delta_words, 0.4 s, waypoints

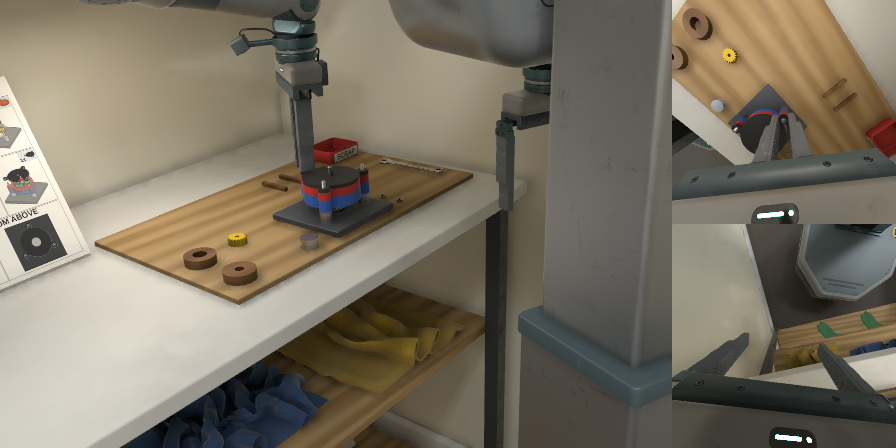R 295 454 1152, 0 100 0, -89 0 -45, 128. L -77 394 1201, 0 100 0, -27 0 96, 17. Base. Camera 486, -3 39 92, 100 7 0

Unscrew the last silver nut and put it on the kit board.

R right 0 tipaway 0 L near 1 cw 60 B500500500
